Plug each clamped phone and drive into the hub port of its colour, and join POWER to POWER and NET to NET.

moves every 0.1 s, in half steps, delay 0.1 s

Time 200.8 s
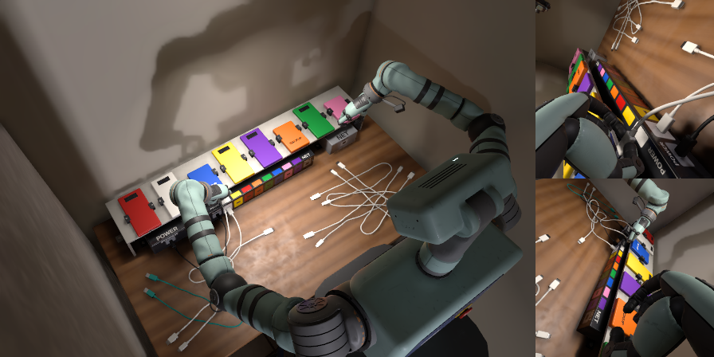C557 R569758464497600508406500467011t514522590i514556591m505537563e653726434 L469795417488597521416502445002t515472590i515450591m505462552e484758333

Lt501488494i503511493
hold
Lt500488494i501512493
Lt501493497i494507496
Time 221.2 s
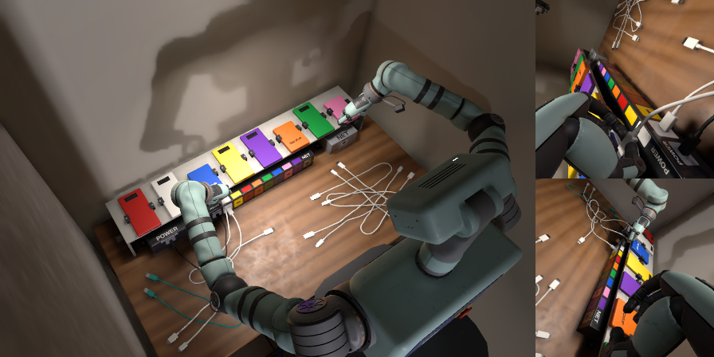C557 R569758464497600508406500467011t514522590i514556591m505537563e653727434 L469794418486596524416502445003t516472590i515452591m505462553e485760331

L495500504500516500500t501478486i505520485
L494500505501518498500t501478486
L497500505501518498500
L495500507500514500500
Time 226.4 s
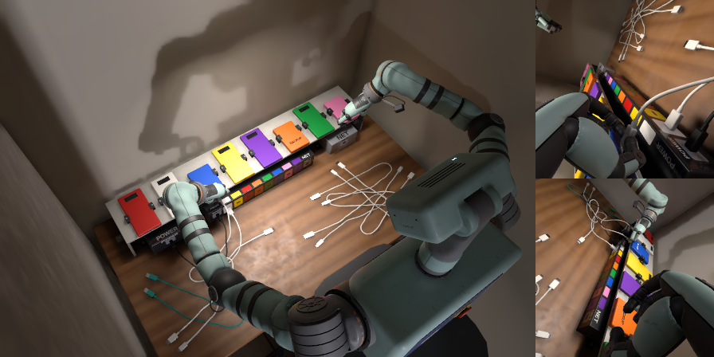C557 R569758464497600508406500467011t514522590i514556591m505537563e653727434 L468794419496595532412512454000t519468589i515451592m505462553e483757334

hold
L499498497503500495500
L501498496507500490500
L499498497507500490500
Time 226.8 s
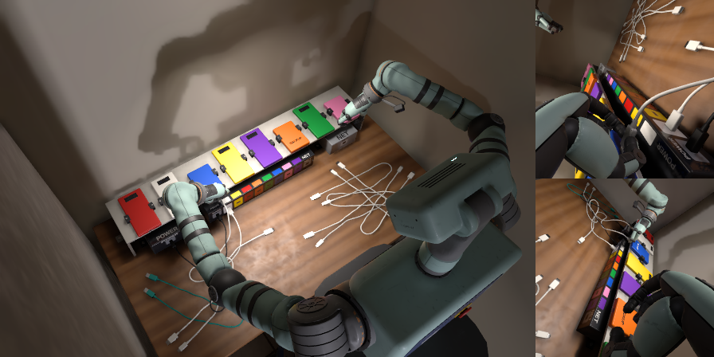C557 R569758464497600508406500467011t514522590i514556591m505537563e653727434 L468794419498594533412514454000t519468589i515451592m505462553e483757334

L499498497506500492500
L501498498
L500500500
L500500500502502501500
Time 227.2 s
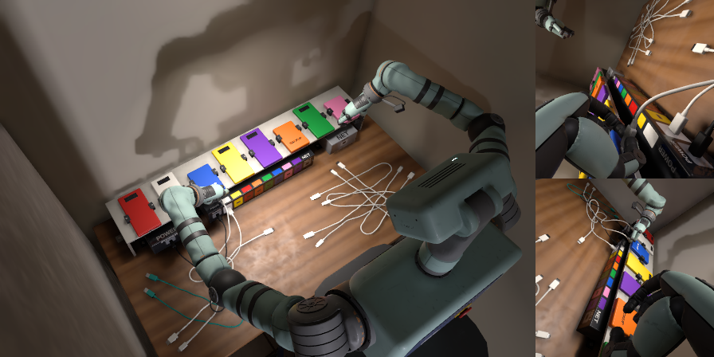C557 R569758464497600508406500467011t514522590i514556591m505537563e653727434 L469794419504593536413521455000t519468589i515451592m505462553e484757334

L499498502
L499498502500502500500
L497500501
L497500501
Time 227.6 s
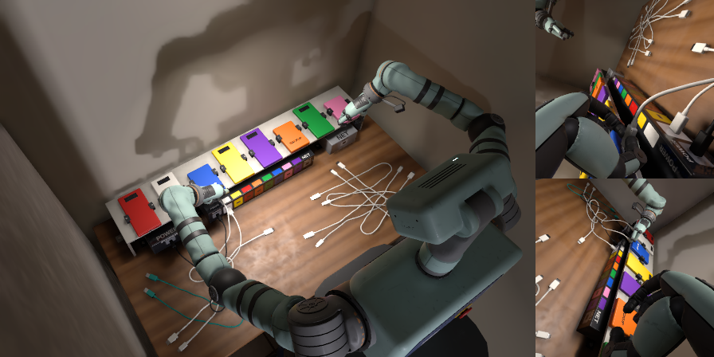C557 R569758464497600508406500467011t514522590i514556591m505537563e653727434 L469794420504593537413521456000t520468589i515451592m505462553e483756335

hold
hold
Lt499478484i506524480
L496500502t499478483i506524479
L495502504500502500500
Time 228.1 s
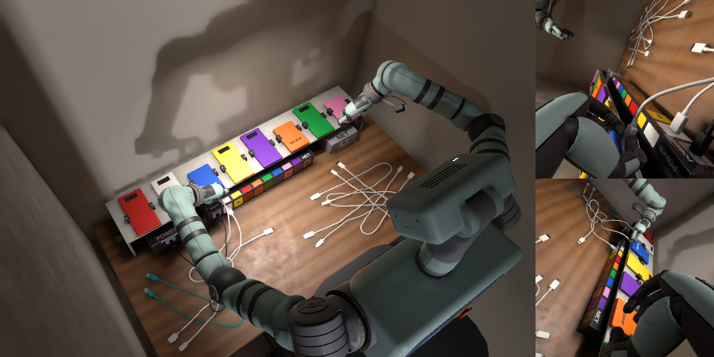C557 R569758464497600508406500467011t514522590i514556591m505537563e653727434 L468794420504593537413521456000t521468589i515451592m505462553e483756335

L495502504500504500500
L495500504500504500500t498479484
L492500504500504500500
L492500504
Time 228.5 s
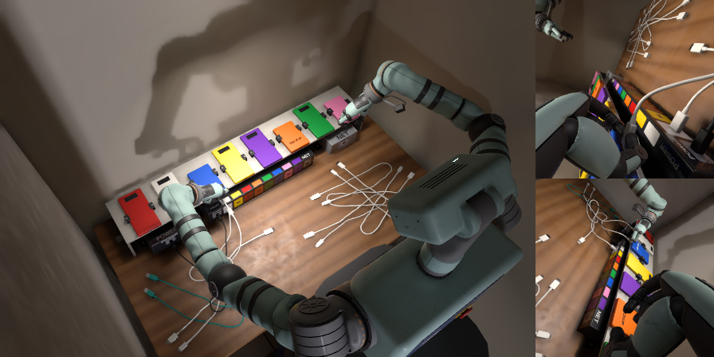C557 R569758464497600508406500467011t514522590i514556591m505537563e653727434 L468794420505593537411521459000t522467588i515451592m505462553e483754337

L492500504t497480486i507525478
hold
L492502504
hold
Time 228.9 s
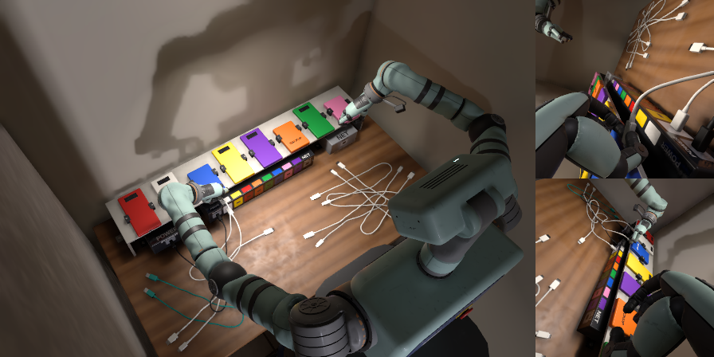C557 R570757464497600508406499467011t514522590i514556591m505537563e653727434 L468794421505593537411521460000t524466587i515451592m505462553e483753338

hold
L494502498t494483488i506524479
L496500495t493487492i505522483
L499502494498500503500t493490494i505519486
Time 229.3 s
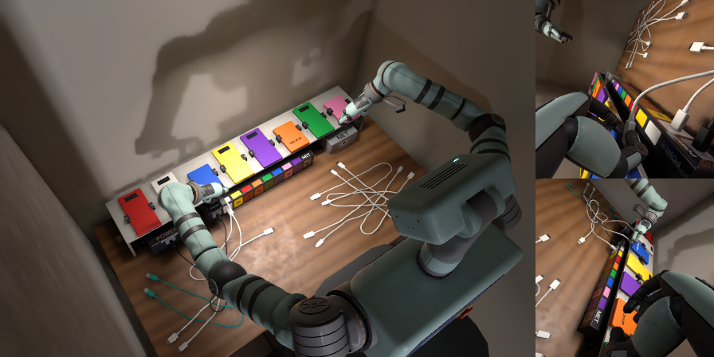C557 R569758464497600508406499467011t514522590i514556591m505537563e653727434 L468794421505593537411521459000t524465587i515451592m505462553e483753338

L500502493495500507500t493491495i504518487
L502502489490496510500t494492496i504516489
L507502486487492515500
L516500480488490518500t496491495i503515490
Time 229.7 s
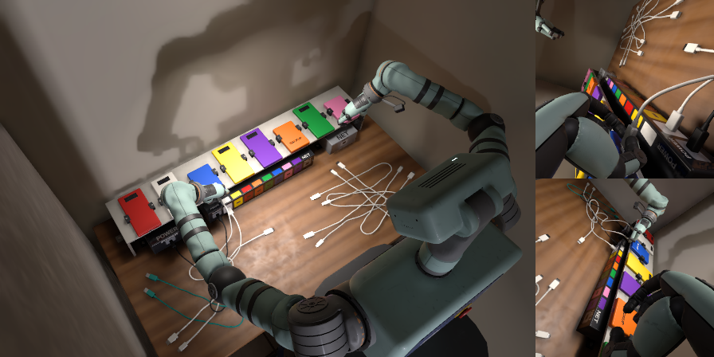C557 R569758464497600508406500467011t514522590i514556591m505537563e653727434 L468794419498595532411513457000t519469589i515451593m505462553e483755336

L524500475490492515500t497491496i503512492
L518500484493496507500t497493497i502511493
L507502493t498494497i502510494
Lt498497499i501507496
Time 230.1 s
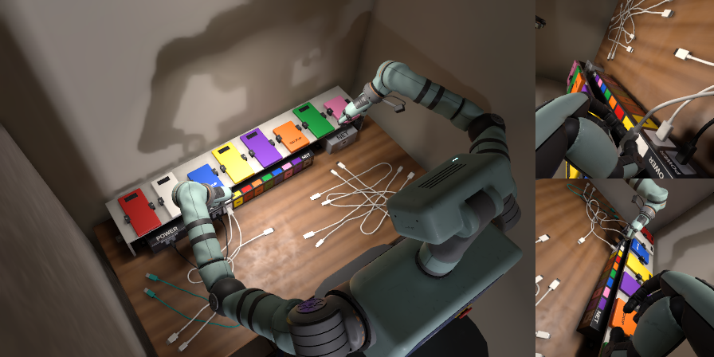C557 R569758464497600508406500467011t514522590i514556591m505537563e653727434 L472794415488596525412502452001t517470590i515451593m505462553e484760330

Lt499496498i501506496
Lt500495498
hold
hold
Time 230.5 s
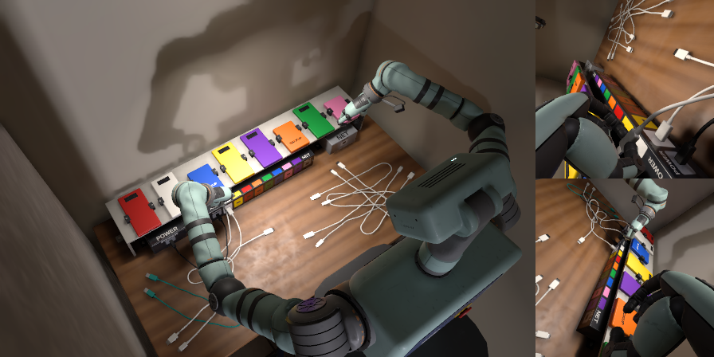C557 R569758464497600508406500467011t514522590i514556591m505537563e653727434 L472794415488596525412502452002t516472590i515451592m505462553e484760330

L507500490501502503500e507510493
L517500478499506504500
L534500460499512502500
L549502446500520500500
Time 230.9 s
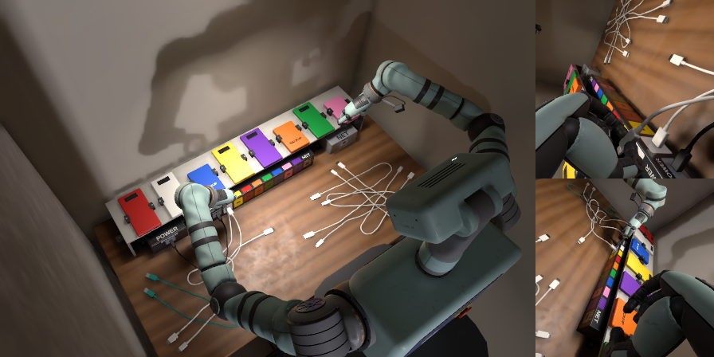C557 R569758464497600508406500467011t514522590i514556591m505537563e653727434 L475794412487596525411500455002t516472590i515451592m505462553e485762328

L560508458502530501500t501494497
L567512480500540500500t501492497i501508496
L566516506500546500500t502491496i502509495
L561520527501548498500t501490496
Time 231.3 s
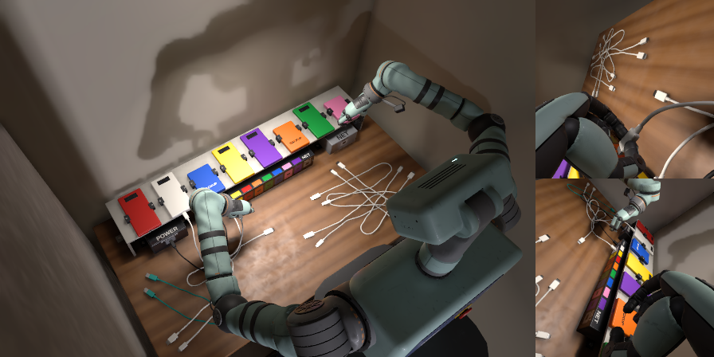C557 R569758464497600508406500467011t514522590i514556591m505537563e653727434 L488795406493596528402499479001t517471590i515451592m505462553e486766322

L560522533501548498500t501492496
L558524532503546499500t501491496
L550540527502542501500t501490495i502511493
L539558521502538501500
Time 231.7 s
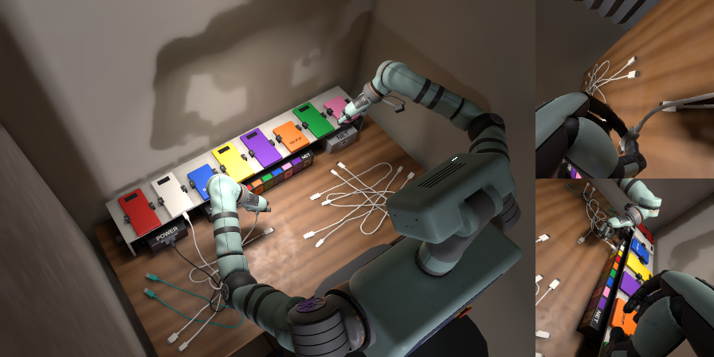C557 R569758464497600508406500467011t514522590i514556591m505537563e653727434 L501801413505595530401500515001t518470589i516451592m505462553e490762334

L524568514501530498500i501512493
L513570506500520500500
L504556501502512501500
L501534498502508501500i498512492
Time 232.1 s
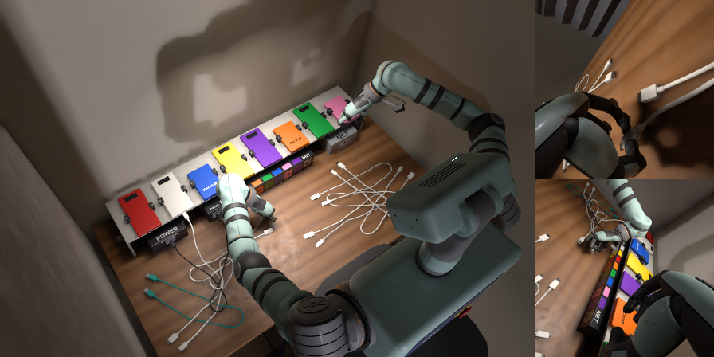C557 R569758464497600508406500467011t514522590i514556591m505537563e653727434 L506816416511595528406501535001t518470589i521451592m505462553e498758346

L502516497
L499506497t502491496i499511493
Lt501492496i502508496
Lt501490496i502509496
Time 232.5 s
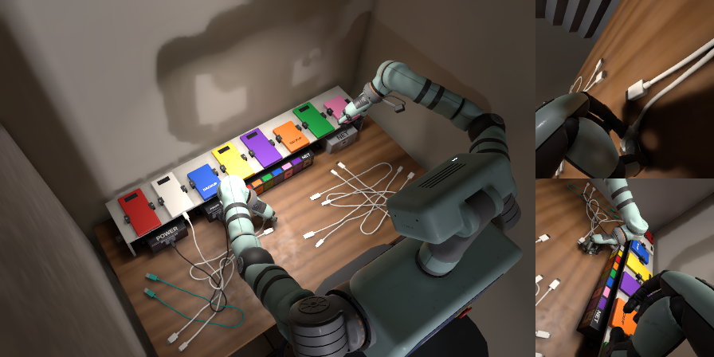C557 R569758464497600508406500467011t514522590i514556591m505537563e653727434 L507818416512595529407500537001t520470589i515452592m505462553e499756349

Lt500491496i502508496
Lt499496499i500504499
Lt500501500i499500500
L497504498i499499500
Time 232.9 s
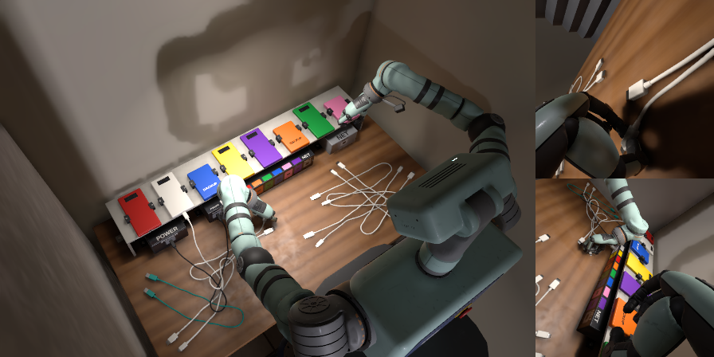C557 R569758464497600508406500467011t514522590i514556591m505537563e653727434 L507818416512595529407500537001t520471590i516451592m505462553e499756349

Lt500502500i500498500
Lt500502500i500498500
Lt499504500i499496500
Lt499505500i499495500
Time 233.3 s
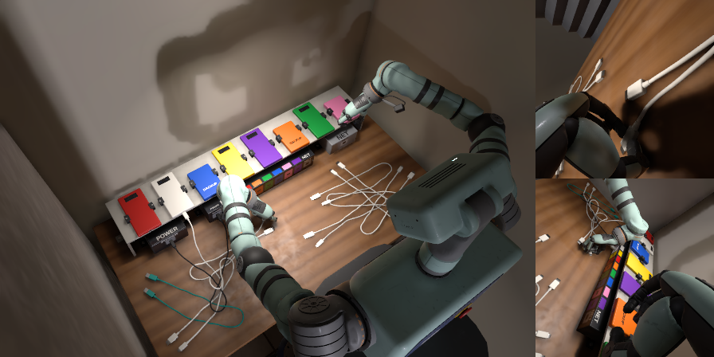C557 R569758464497600508406500467011t514522590i514556591m505537563e653727434 L506818416512595529407500537004t520473589i515450591m505462553e499756349

hold
Lt500503501i499496501
hold
L499500497
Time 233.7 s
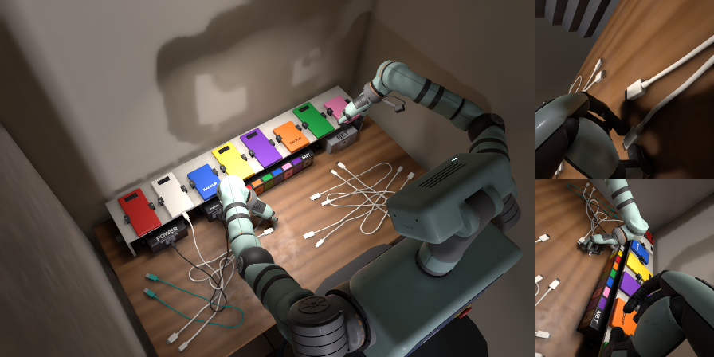C557 R569758464497600508406500467011t514522590i514556591m505537563e653727434 L506818416512595529407500537010t519477589i515446591m505462553e499756349

L498496499
L499478502t501501500
L499458502t499499500m500501503
L498442503t497498500i500501500m500500505
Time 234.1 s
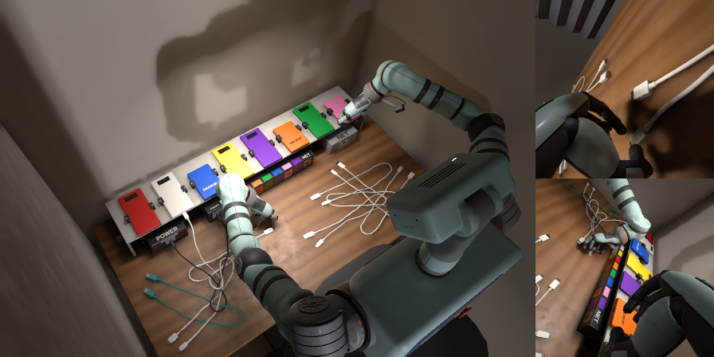C557 R569758464497600508406500467011t514522590i514556591m505537563e653727434 L506815417511595529407500537012t520478590i514444592m505462553e499756348

L498432506t496499501m500500505
L497444508m500500505
L498464506t498500501m500500504
L499482502t498500500m500501504
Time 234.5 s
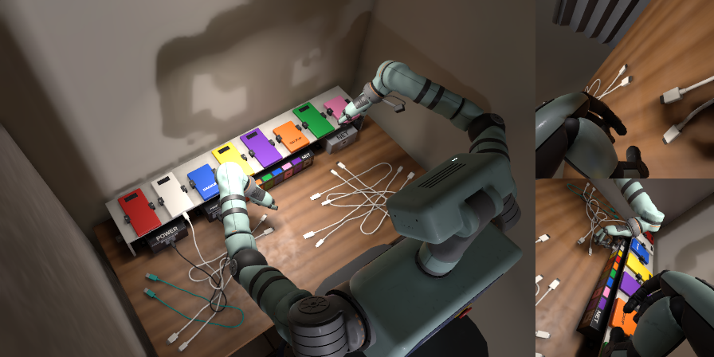C557 R569758464497600508406500467011t514522590i514556591m505537563e653727434 L505802418511595529407500537010t516477591i514445592m505463559e495755347

hold
hold
L499528487499508502500t500502500i500498500
L497556476496516502500
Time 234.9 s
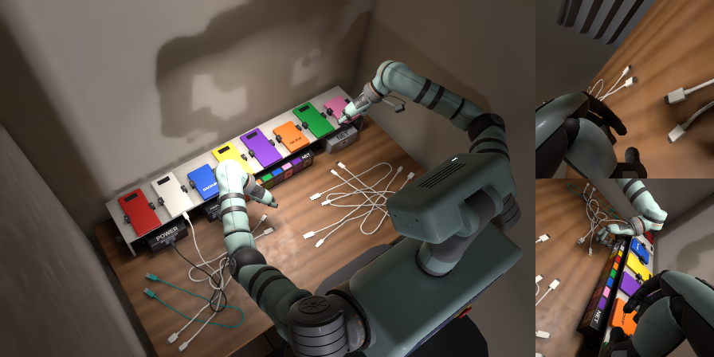C557 R569758464497600508406500467011t514522590i514556591m505537563e653727434 L505801418512595529407500538009t514477591i514445592m505464562e495755347

L495566475496516502500t500501500
L497564479496514502500
L497548486
L500530493499504502500
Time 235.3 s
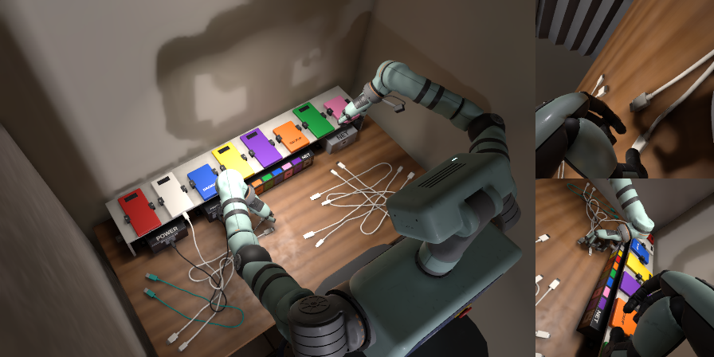C557 R569758464497600508406500467011t514522590i514556591m505537563e653727434 L505815413514596524412500548012t514478591i514443592m505464562e498754349

L501518496
L499512497
hold
hold
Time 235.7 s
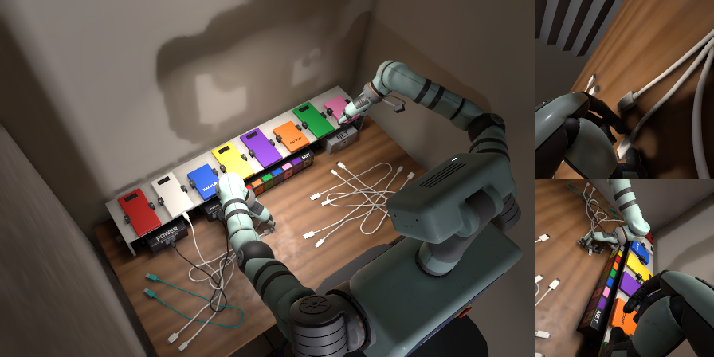C557 R569758464497600508406500467011t514522590i514556591m505537563e653727434 L504818413513596524413500549012t514478591i514443591m505464562e499753351

Lt500497500i500503500
Lt500495500i500505500
hold
Li500505500
Li500505500
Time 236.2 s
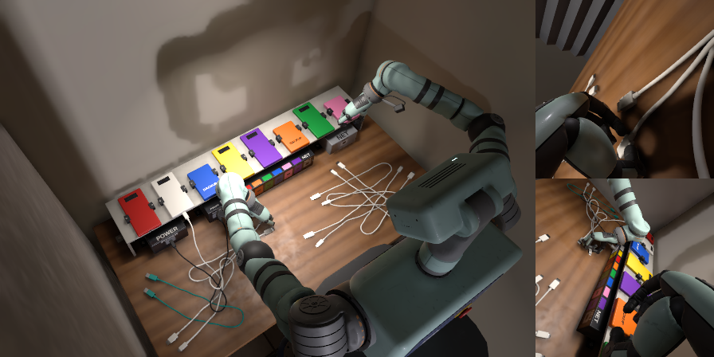C557 R569758464497600508406500467011t514522590i514556591m505537563e653727434 L504818413513596523413500549005t515474591i515447591m505464562e499753352

Lt500499500i501505500
Lt500498500i501505500
Lt501498498i501503498m500499499
Lt501493496i501507496m500500498
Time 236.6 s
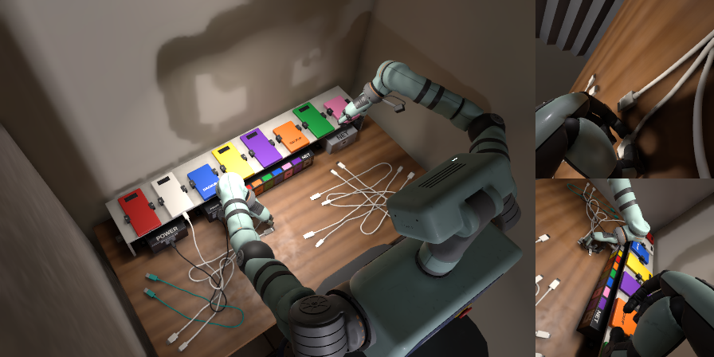C557 R569758464497600508406500467011t514522590i514556591m505537563e653727434 L504818413513596524413500549003t514473591i516451592m505464562e499753352

Lt502489493i502510493m500500497
Lt500493496i501506496
L501498498t500497498i500503498m500500497
L501492498m500500497
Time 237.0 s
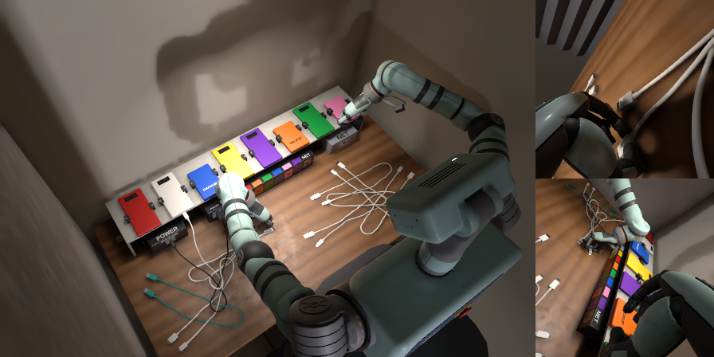C557 R569758464497600508406500467011t514522590i514556591m505537563e653727434 L504818413513596524413500549002t515472590i516451591m505464559e499753352

L501482498
L499474497t501495498i501505498m500500497
L499482497
hold
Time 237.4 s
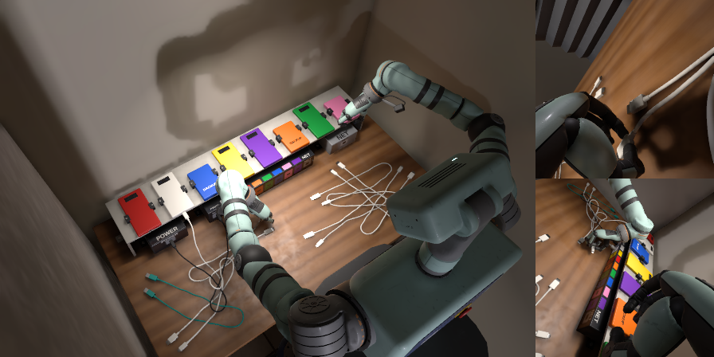C557 R569758464497600508406500467011t514522590i514556591m505537563e653727434 L504814413513596524413500549002t515473589i515451591m506464556e498755349

Lm500500498
hold
L501498498500498500500
L498484499500492500500
L494468498501482498500i501505498m500499499
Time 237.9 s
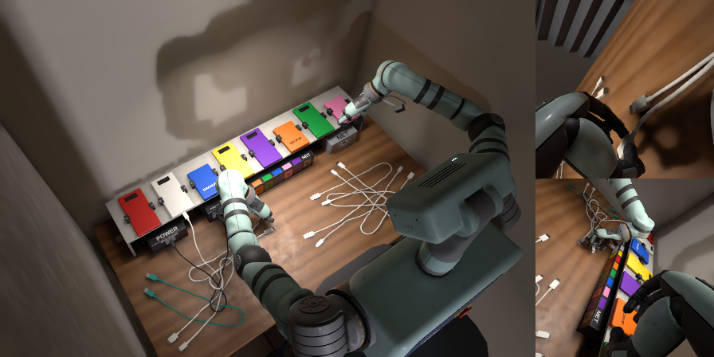C557 R569758464497600508406500467011t514522590i514556591m505537563e653727434 L505813413513596524412500547002t515473590i516452591m506464554e498755349

L481454492503462499500
L467444487503446499500t500493498i501507497m500499499e472534435
L454452486501438498500t500492497i501508496e475530434
L445462484503434499500t501490496i502509495e475526437
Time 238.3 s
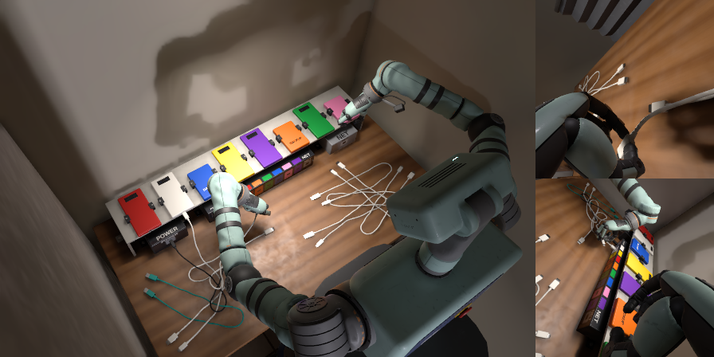C557 R569757464497600508406500467011t514522590i514556591m505537563e653726434 L499802412504596528401499517003t515473590i516452591m506463553e493761339

L441468484503432499500t501489495i502510494e481524439
L441472487503434499500t502488494i502511493e488520446
L446480497503440499500i501512492e496514463
L454488507503446499500t502487494e502510482
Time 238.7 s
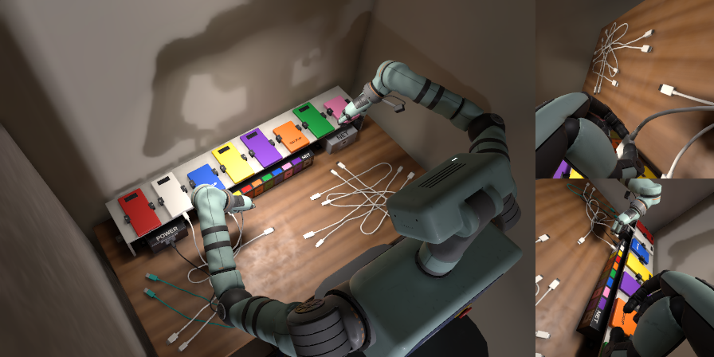C557 R569758464497600508406500467011t514522590i514556591m505537563e653726434 L486795409490595528406500467003t515473590i515452592m506462552e488766326

L468498512502460501500t501489495i502511494
L481504514502478501500t501487494i503512493
L493504507502490501500t500491496i501509495
Lt500495498i499505497
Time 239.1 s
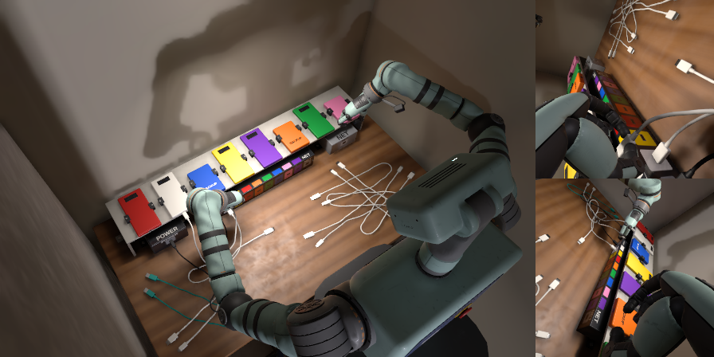C557 R569758464497600508406500467011t514522590i514556591m505537563e653726434 L479794412483595526417500444003t515472590i515452592m506462552e489767324

hold
hold
hold
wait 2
L503502499
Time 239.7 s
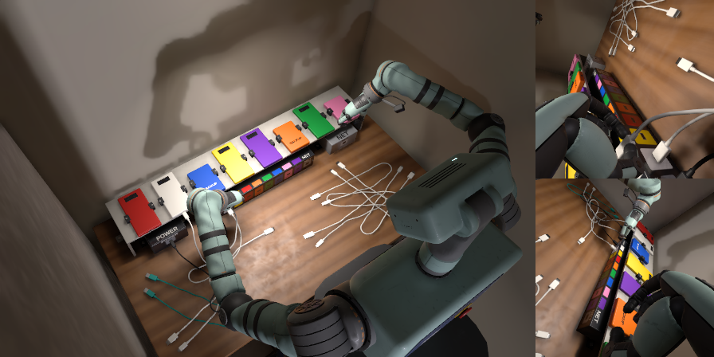C557 R569758464497600508406500467011t514522590i514556591m505537563e653726434 L479794412483595526417500443003t515473590i515452592m506462552e489767323

hold
hold
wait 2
L484500501495502497500
L469500506488502492500
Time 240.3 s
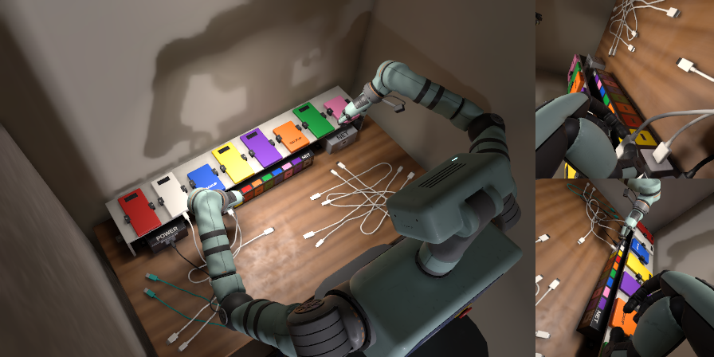C557 R569758464497600508406500467011t514522590i514556591m505537563e653726434 L479794412483595526417500444003t515473590i515452592m506462552e490767324

L464500510486502493500
L469500513487504494500
L480500511492502494500t501493497i502507496
L490500508497500498500t501492496i502508495
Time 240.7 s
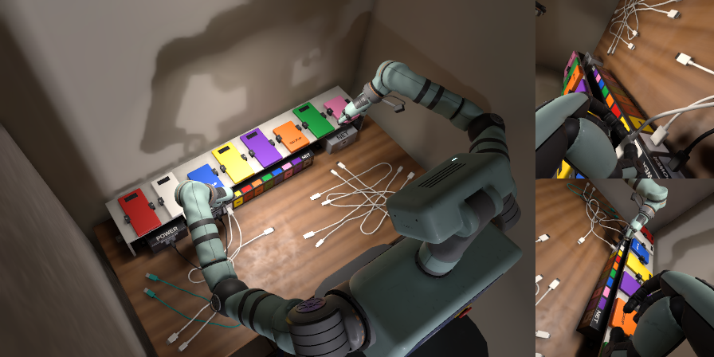C557 R569758464497600508406500467011t514522590i514556591m505537563e653726434 L472794414489598517416500446003t515473590i515452592m506462552e485760331

Lt500495498i501506497
L500500500500500500500
hold
Lt501495498
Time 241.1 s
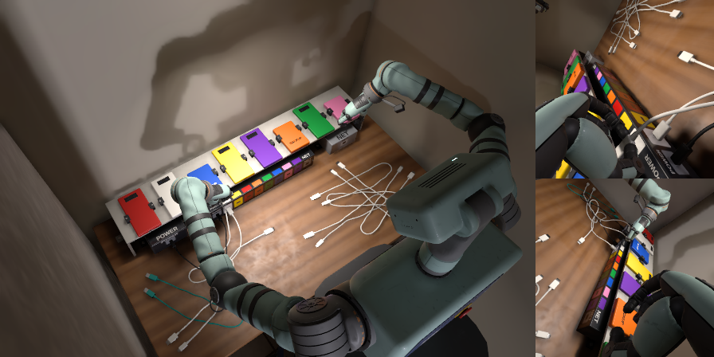C557 R569758464497600508406500467011t514522590i514556591m505537563e653726434 L471794416490598515416500446003t515473590i516452592m506462552e484758334

hold
hold
hold
hold
